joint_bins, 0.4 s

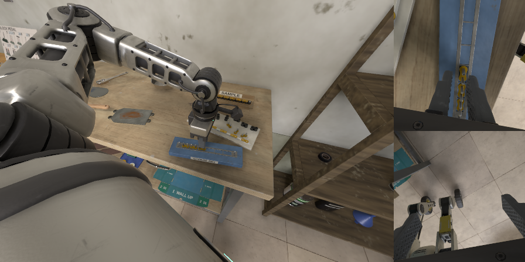R joints -25 127 35 114 -57 82 -140, 372 -279 236, 0 0 -100, 0 -100 0, 110. L joints 105 57 -117 128 -92 74 -3, 342 213 58, 0 0 -100, -95 -31 0, 20. Torso joints 437. Base. Head 39 48. Camera 101 49 428, 53 42 -74, 62 -78 0

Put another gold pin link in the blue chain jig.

129 128 129 127 130 130 127 255 128 101 134 74 149 127 40 47 125 128 128 128 128 128
